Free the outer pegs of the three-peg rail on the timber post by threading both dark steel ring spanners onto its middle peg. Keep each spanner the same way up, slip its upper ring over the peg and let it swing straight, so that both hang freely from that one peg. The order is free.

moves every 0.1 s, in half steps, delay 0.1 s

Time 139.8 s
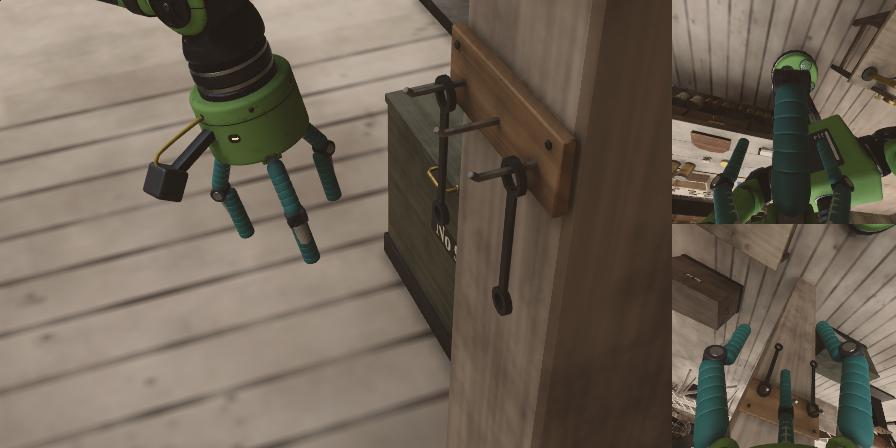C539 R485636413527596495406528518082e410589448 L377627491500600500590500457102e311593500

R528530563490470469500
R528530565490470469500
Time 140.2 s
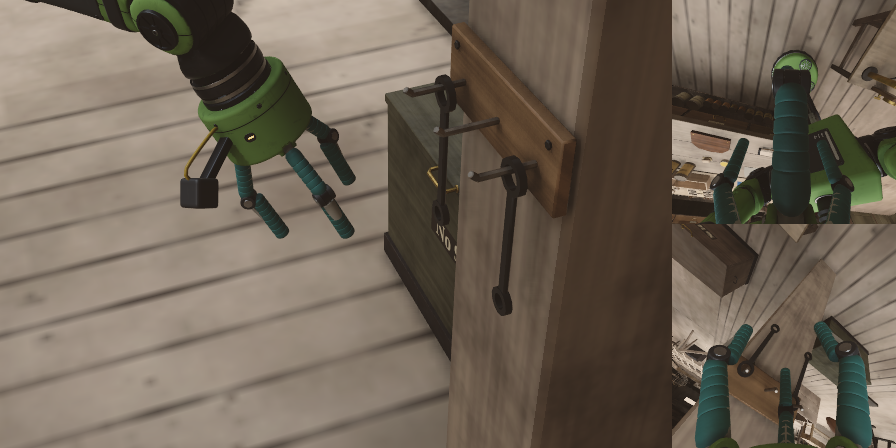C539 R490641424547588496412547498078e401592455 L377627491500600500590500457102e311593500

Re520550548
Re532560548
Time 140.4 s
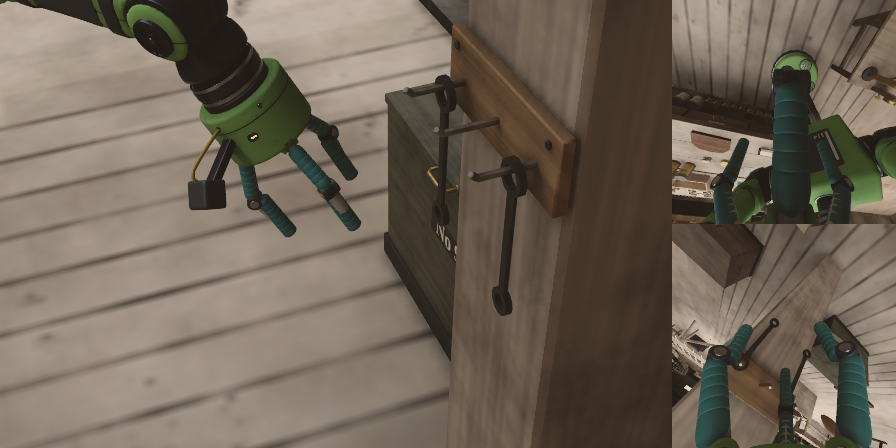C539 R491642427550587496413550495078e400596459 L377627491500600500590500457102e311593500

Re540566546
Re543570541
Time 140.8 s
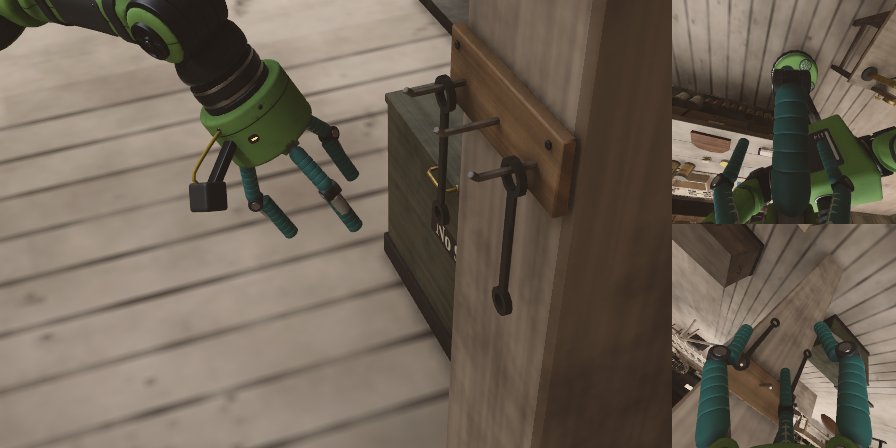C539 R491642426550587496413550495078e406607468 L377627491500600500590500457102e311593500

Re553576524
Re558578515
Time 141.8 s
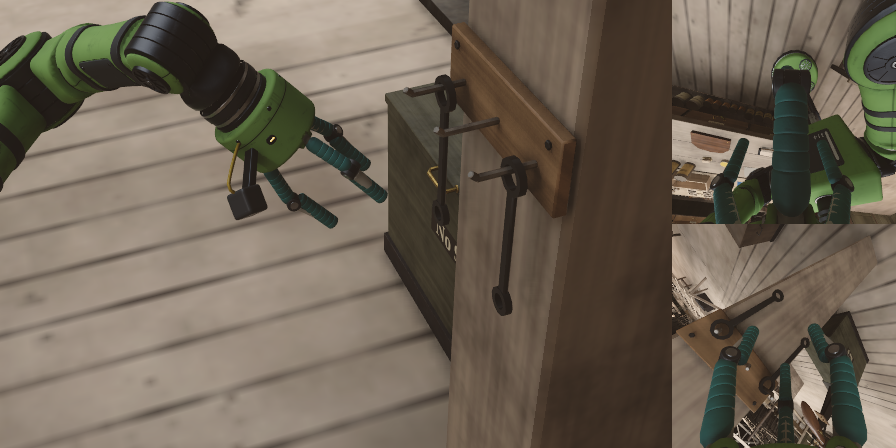C539 R497649442569572504432567471062e411639479 L377627491500600500590500457102e311593500

R528532563490472469500e492616503
R526532567490470469500e497620492
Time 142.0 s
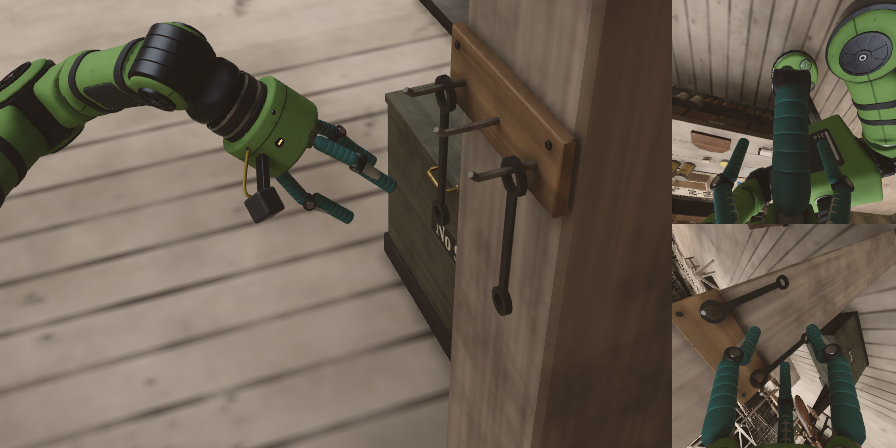C539 R500652448576565508442573463060e410648481 L377627491500600500590500457102e311593500

R525530570490470469500e500618482
R524530568490470469500
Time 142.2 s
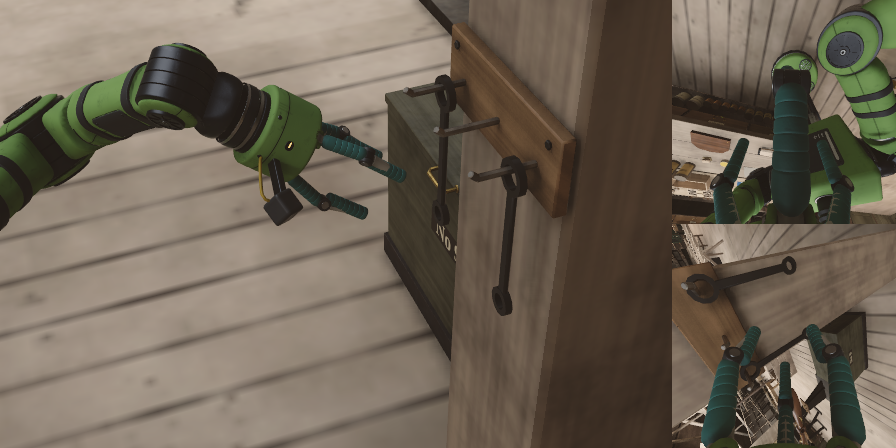C539 R503656456582556515456577454060e409665479 L377627491500600500590500457102e311593500

R526530565492470469500
R524530566492470469500
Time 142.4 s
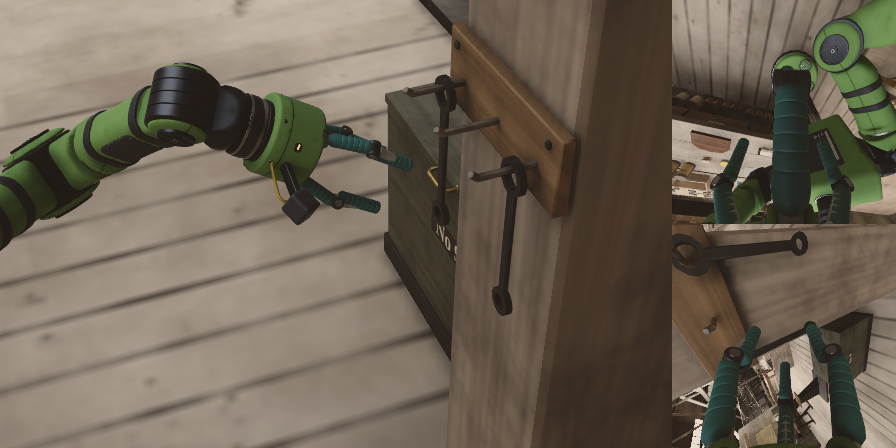C539 R505658460584550520465579449060e409669479 L377627491500600500590500457102e311593500

R521526560492472471500
R513516539
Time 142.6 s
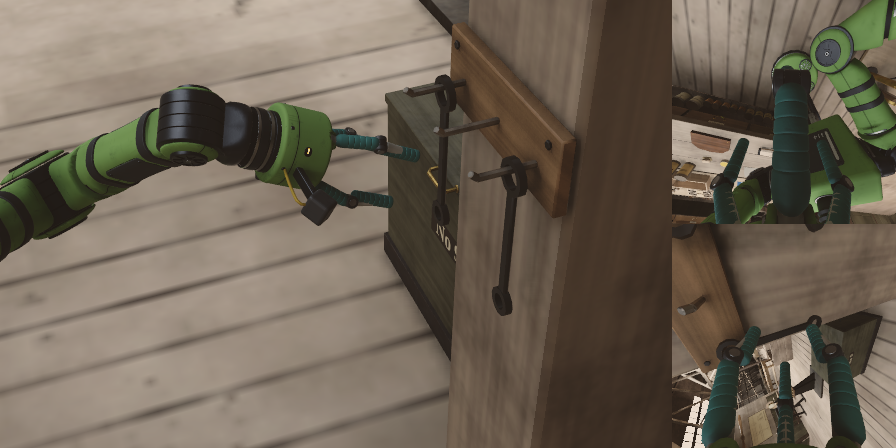C539 R507661466587542527478580444060e406676477 L377627491500600500590500457102e311593500

R506508515497492492500
hold
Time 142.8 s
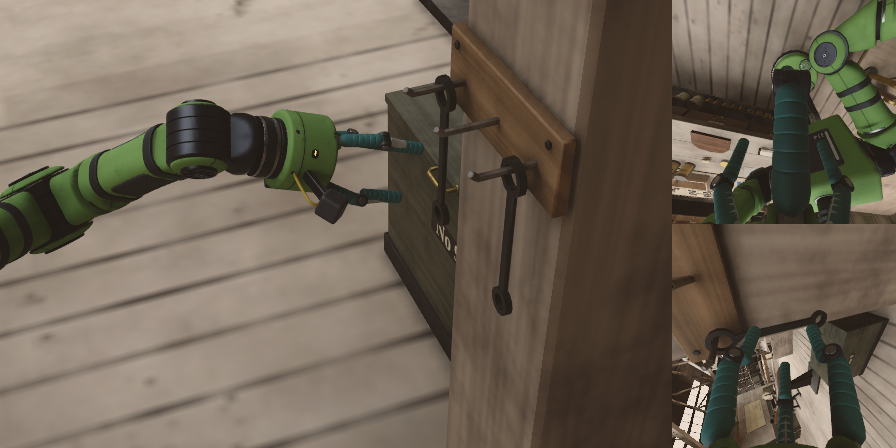C539 R508662470587538530485580442060e405680476 L377627491500600500590500457102e311593500

hold
hold
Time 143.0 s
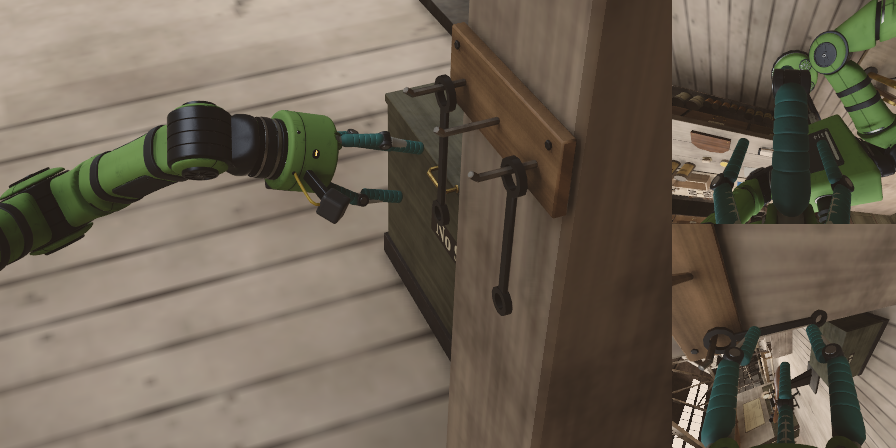C539 R508662470587538531486580442060e405680475 L377627491500600500590500457102e311593500

hold
R528502511
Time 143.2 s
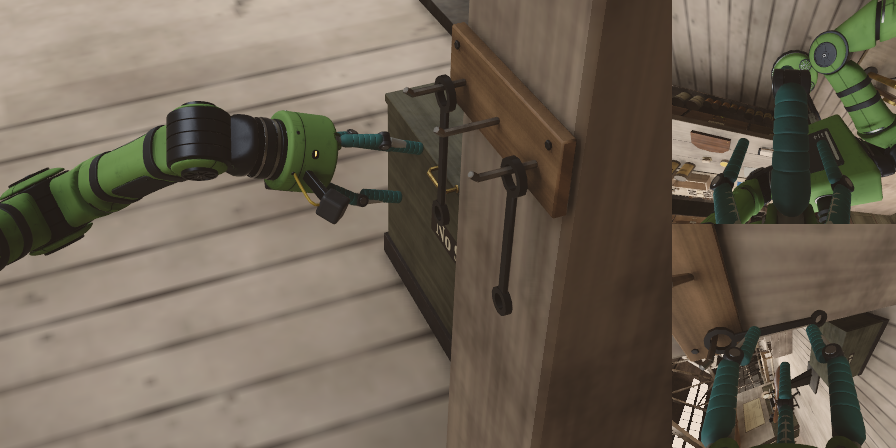C539 R508662470587538531486580442060e405680475 L377627491500600500590500457102e311593500

R553504520
R567506524
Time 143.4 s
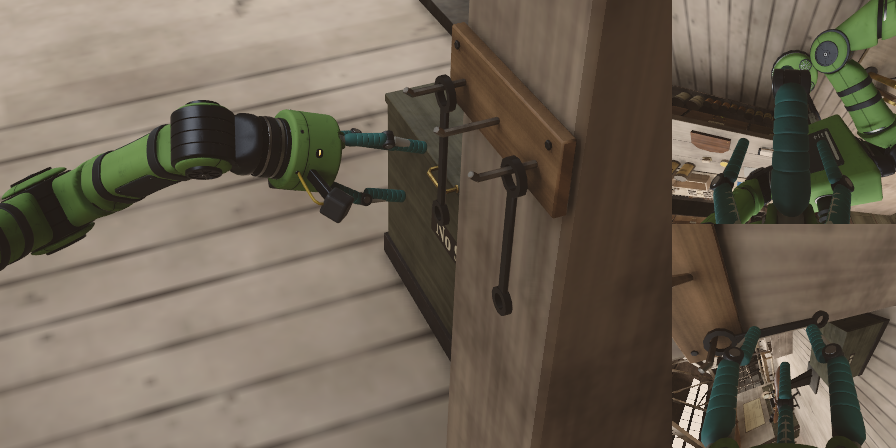C539 R510662471587538531486580442060e406680475 L377627491500600500590500457102e311593500

R563506523
R548504516
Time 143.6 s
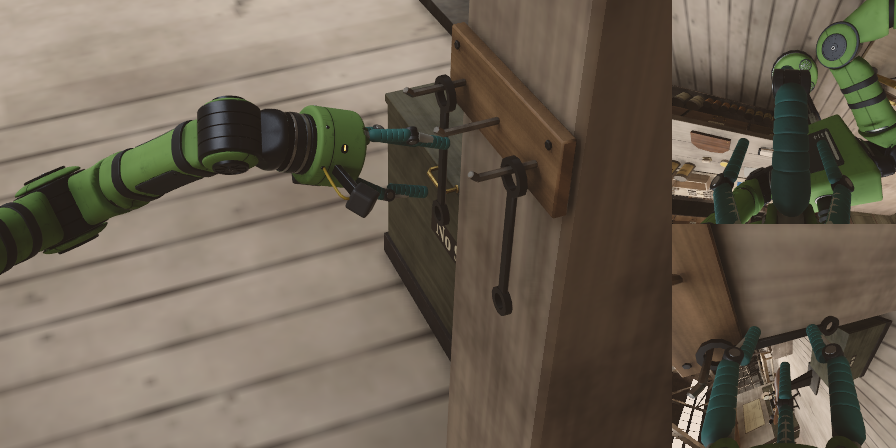C539 R517663473587538531486580442060e410679474 L377627491500600500590500457102e311593500

R532502512
hold
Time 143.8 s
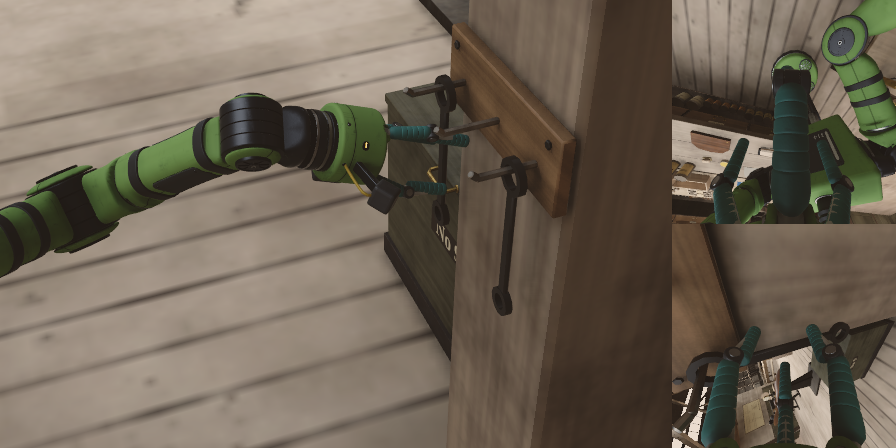C539 R522664474587538531486580442060e414678474 L377627491500600500590500457102e311593500

hold
R500500500
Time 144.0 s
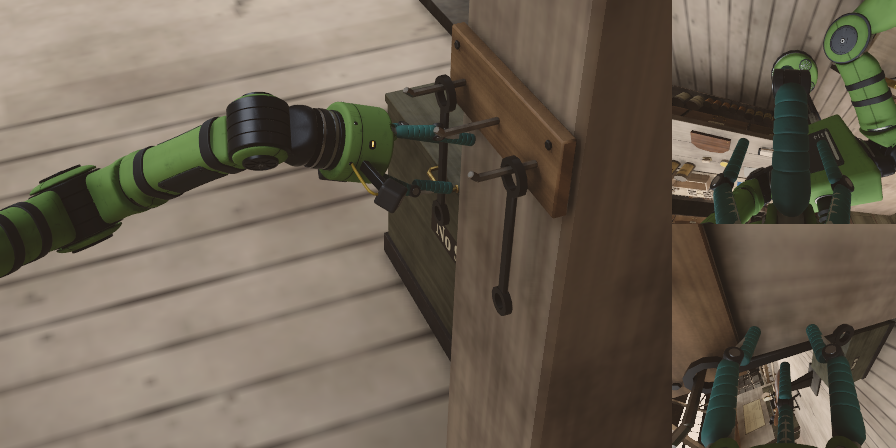C539 R522664475587538531486580442060e415678473 L377627491500600500590500457102e311593500

R500500500500500500460
R502502500500500500460
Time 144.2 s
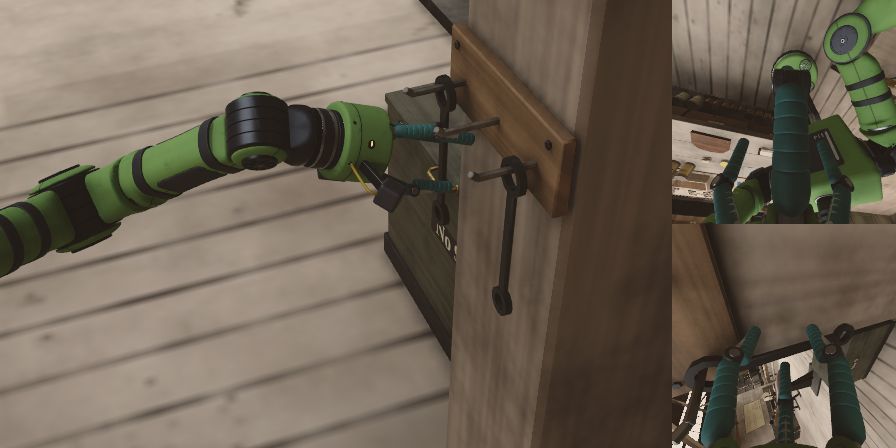C539 R522663475587538531486580442060e415678473 L377627491500600500590500457102e311593500

R502500500500500500460
R500500500500500500463
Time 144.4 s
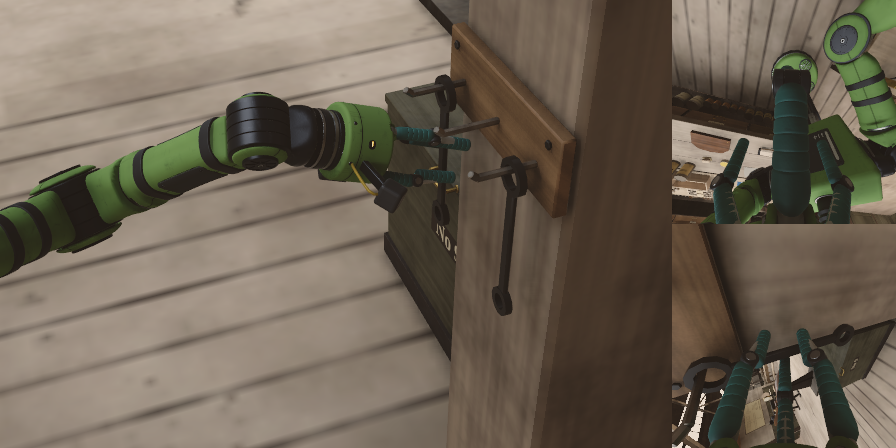C539 R523664475587538531486580442025e415678473 L377627491500600500590500457102e311593500

hold
hold
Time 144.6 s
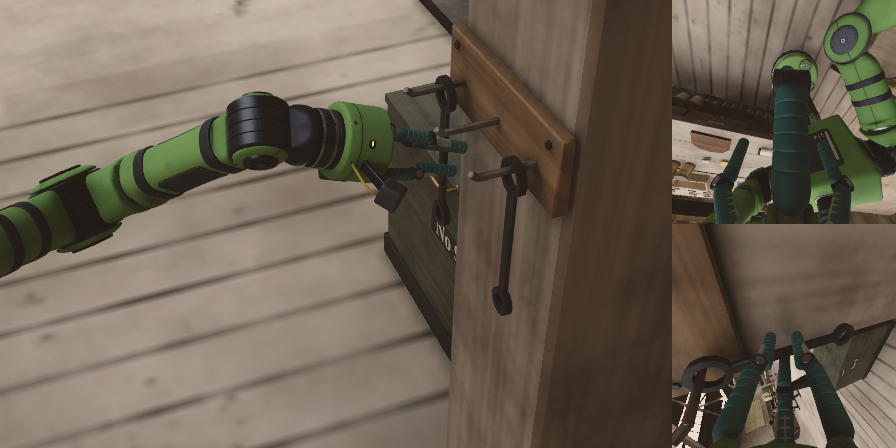C539 R523664475587538531486580442022e415678473 L377627491500600500590500457102e311593500

R500500500
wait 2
R494492499
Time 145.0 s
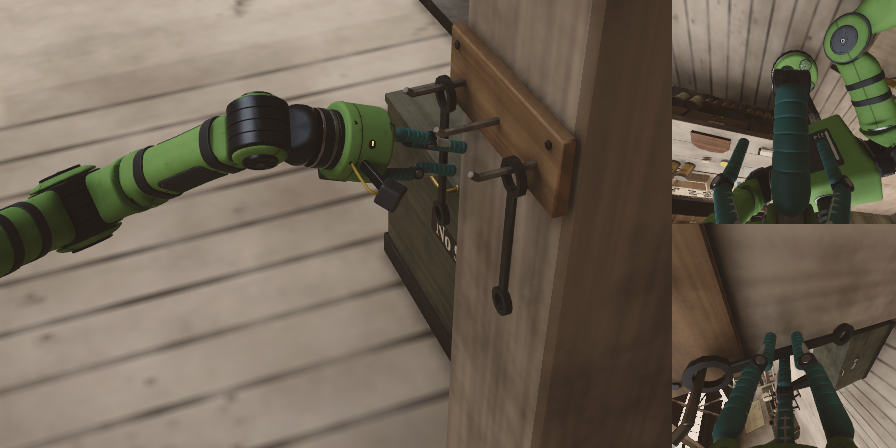C539 R523664475587538531486580442021e415678473 L377627491500600500590500457102e311593500

R483484496
R464480488
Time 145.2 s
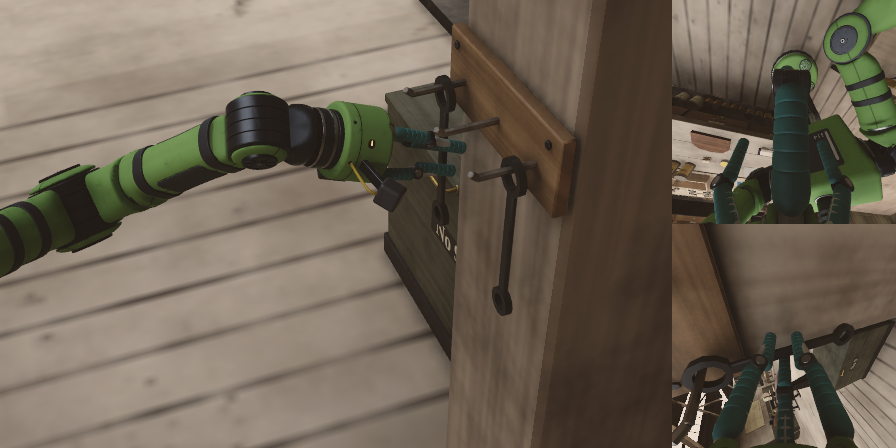C539 R522663475587538531486580442021e415678473 L377627491500600500590500457102e311593500

R443484481
R428490474
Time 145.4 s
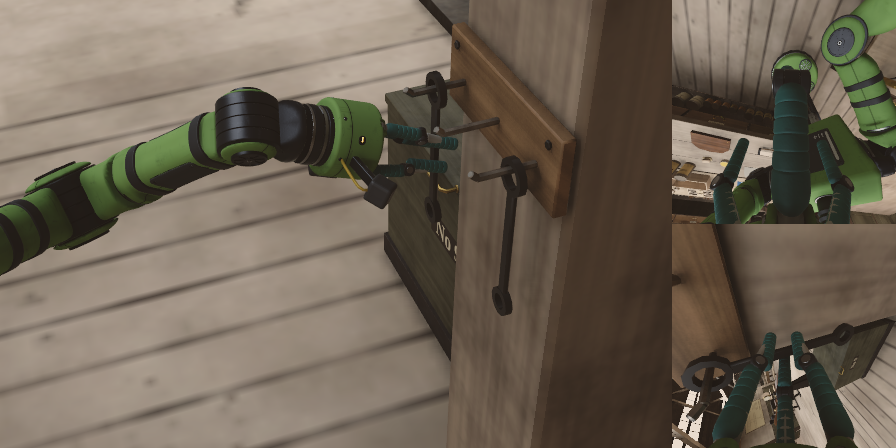C539 R517661473587538531486580442021e412678475 L377627491500600500590500457102e311593500

R426494473
R440498469e471524497
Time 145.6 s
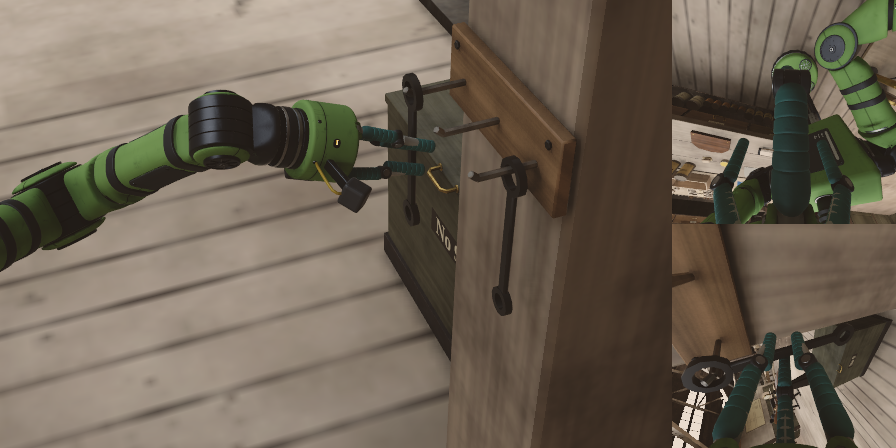C539 R512661471587538531486580442021e409678475 L377627491500600500590500457102e311593500

R459500461e496532486
R487502443500500500500e528528478
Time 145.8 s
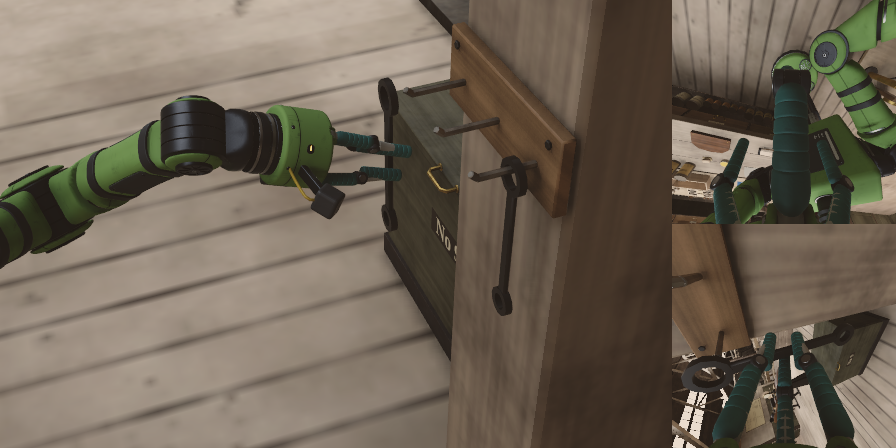C539 R506660469587538531486580442021e406680475 L377627491500600500590500457102e311593500

R513500426e550510480
R532500419e563488484
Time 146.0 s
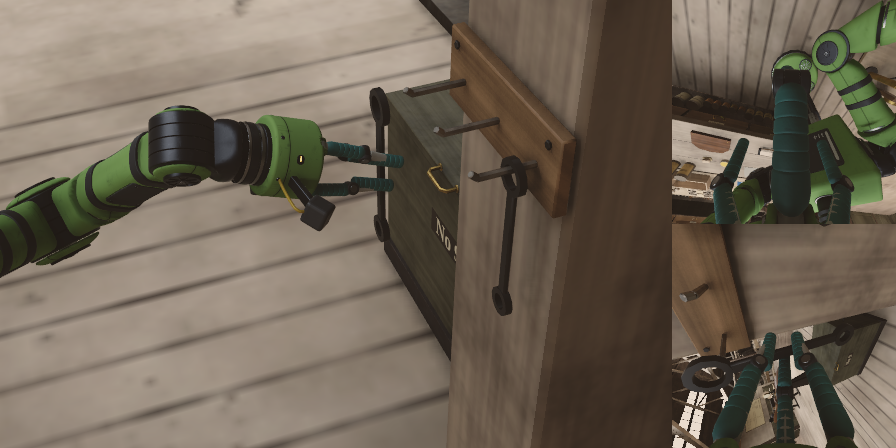C539 R506661461587538531486580442021e410683473 L377627491500600500590500457102e311593500

R541498426e567482484
R540500451e553486486
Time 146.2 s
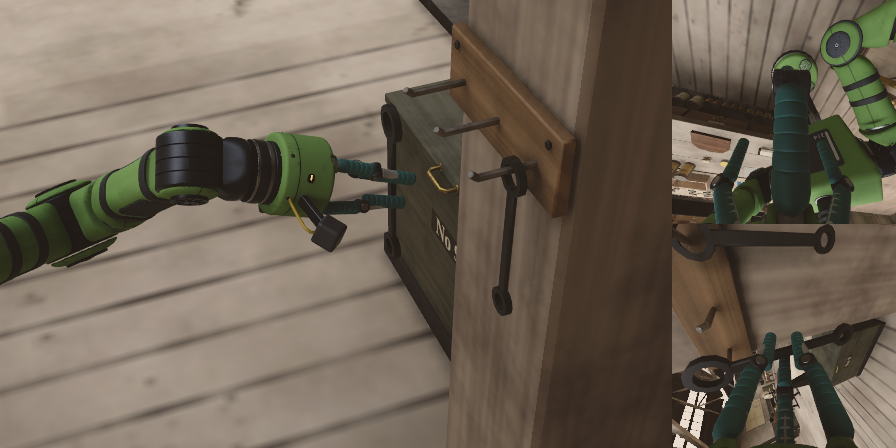C539 R508661456587538531486580442021e413683472 L377627491500600500590500457102e311593500

R533500476
R519500494
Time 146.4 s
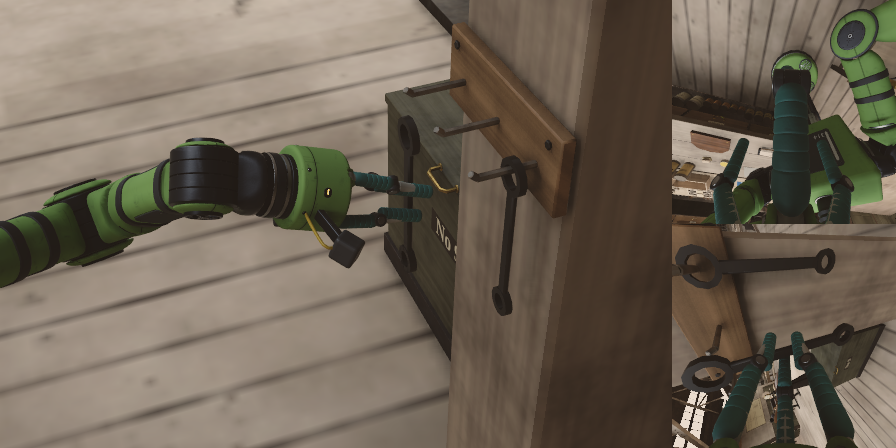C539 R512661451587538531486580442021e419681470 L377627491500600500590500457102e311593500

hold
hold
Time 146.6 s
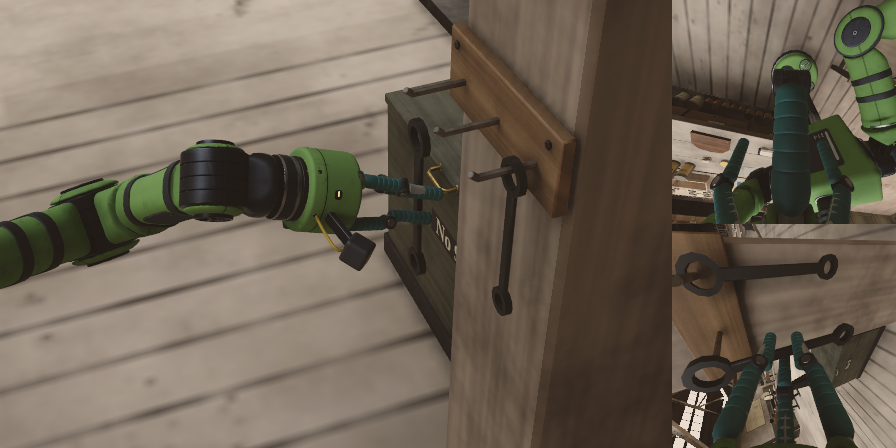C539 R514661451587538531486580442021e421680470 L377627491500600500590500457102e311593500

hold
hold
R513498505
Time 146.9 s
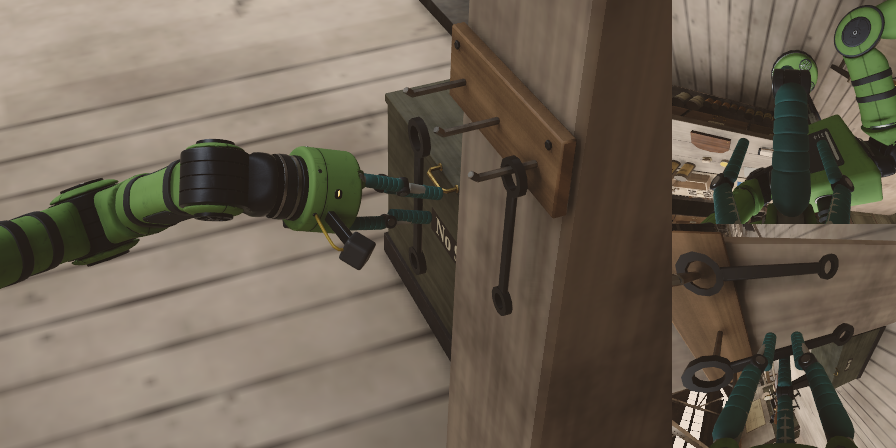C539 R514661451587538531486580442021e421680470 L377627491500600500590500457102e311593500

R528498511
R542498517
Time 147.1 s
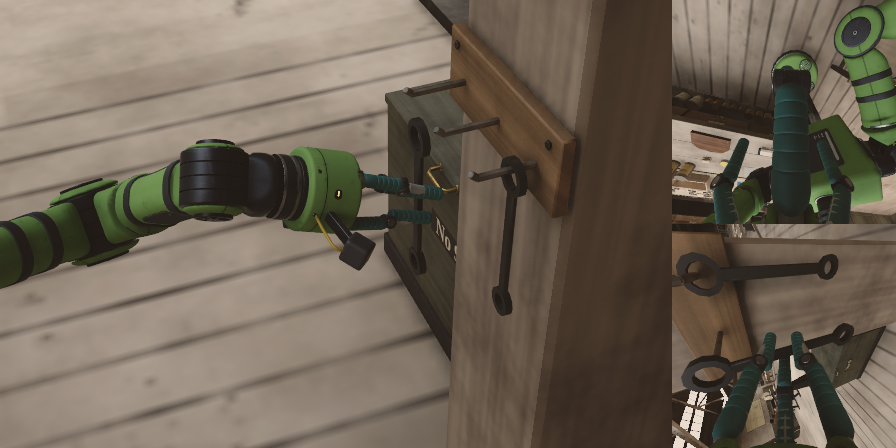C539 R514661451587538531486580442021e421680470 L377627491500600500590500457102e311593500

R551498518
R555500520
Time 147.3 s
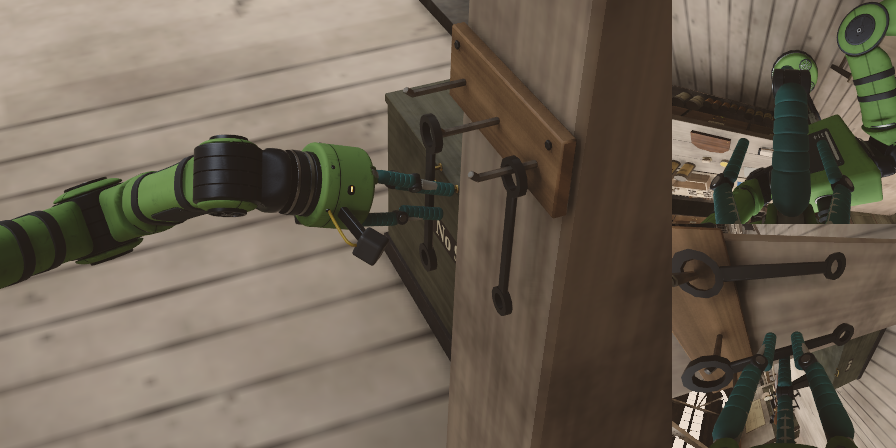C539 R518660453587538531486580442021e423679469 L377627491500600500590500457102e311593500

R553504518
R542508515
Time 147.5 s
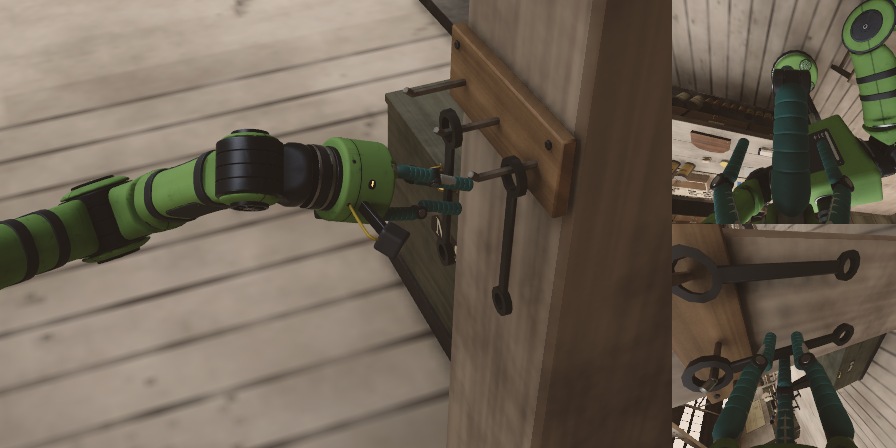C539 R523661455587538531486580442021e425678468 L377627491500600500590500457102e311593500

R529510511
R515510506
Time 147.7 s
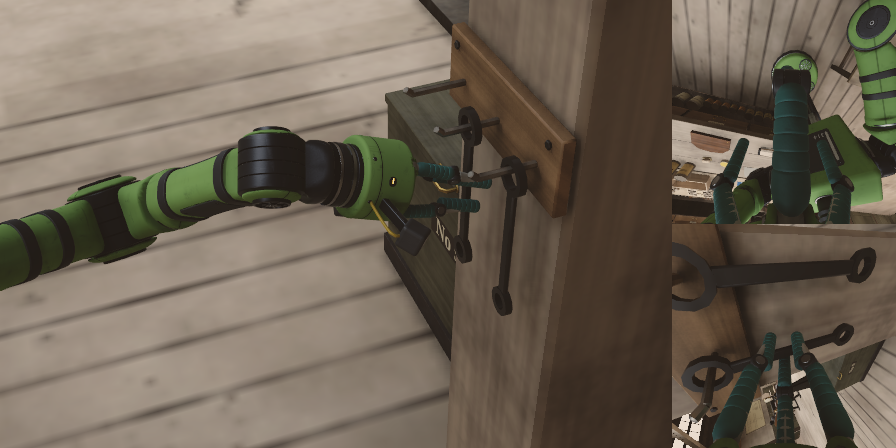C539 R528661456587538531486580442021e427678467 L377627491500600500590500457102e311593500

R506510501
R500506500
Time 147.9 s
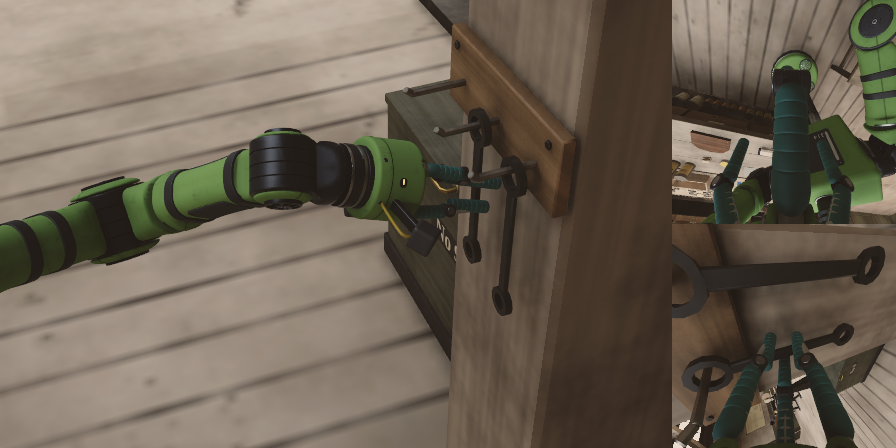C539 R530662457587538531486580442021e427678467 L377627491500600500590500457102e311593500

hold
hold
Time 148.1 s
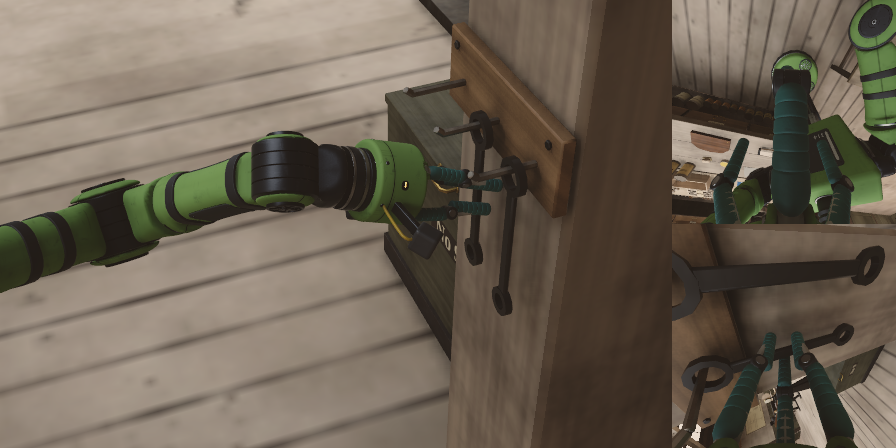C539 R530663457587538531486580442021e427679467 L377627491500600500590500457102e311593500

R500500500
hold
R500500500500500500538
hold
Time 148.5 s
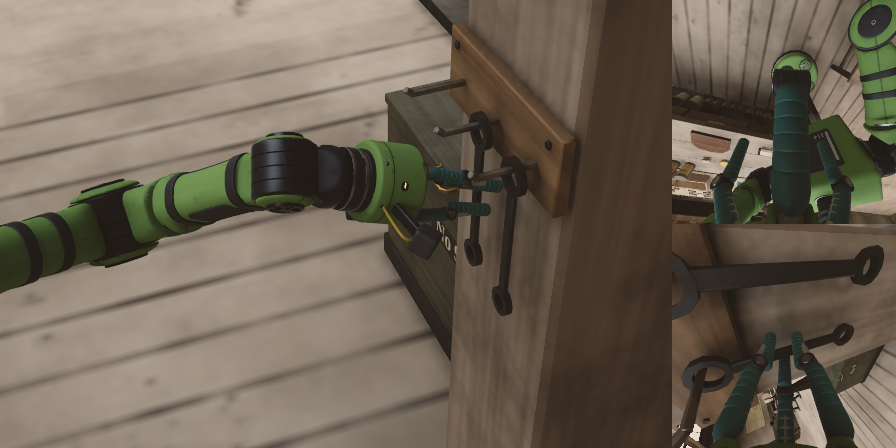C539 R530663457587538531486580442021e427679467 L377627491500600500590500457102e311593500

hold
hold
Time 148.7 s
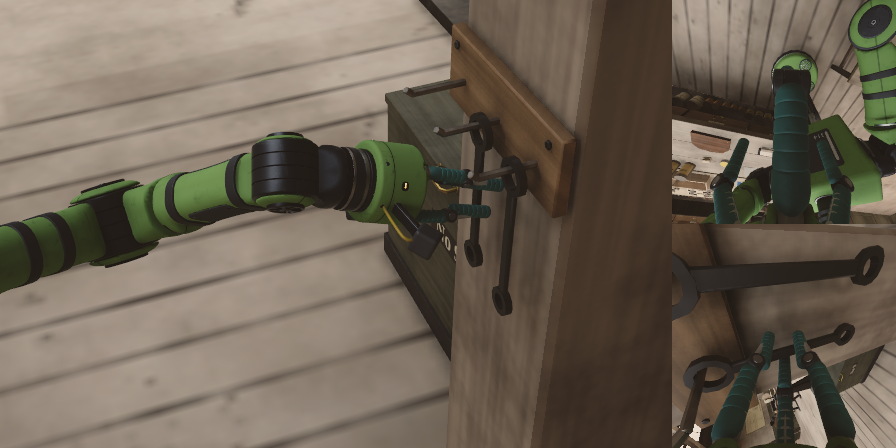C539 R530663457587538531486580442034e427679467 L377627491500600500590500457102e311593500

hold
hold
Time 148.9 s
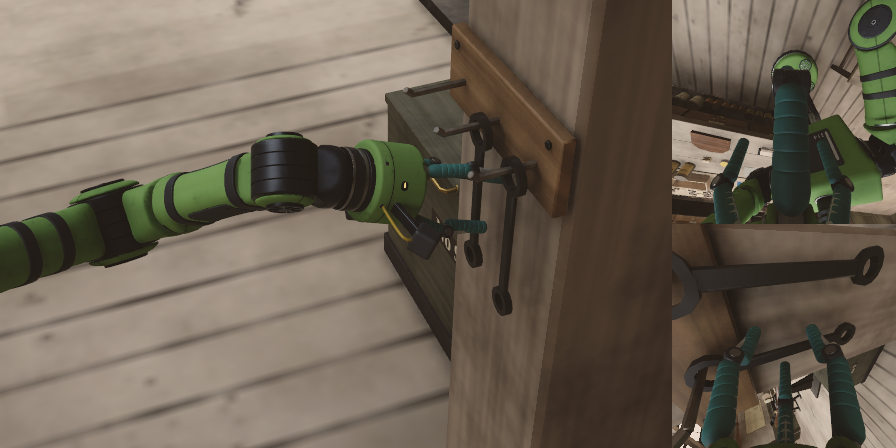C539 R530663457587538531486580442059e427679467 L377627491500600500590500457102e311593500

R496500498
R479498492
R456496483
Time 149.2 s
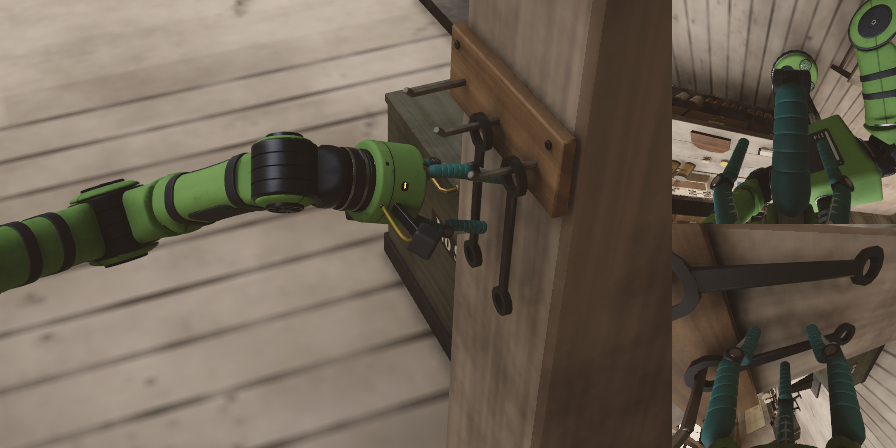C539 R530663457587538531486580442059e427679467 L377627491500600500590500457102e311593500

R440494471
R436492457
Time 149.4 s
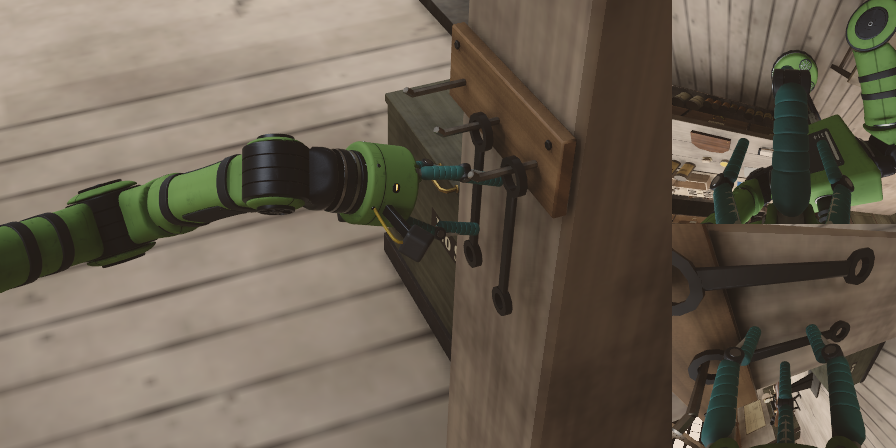C539 R527663456587538531486580442060e425679468 L377627491500600500590500457102e311593500

R454492439
R476496420
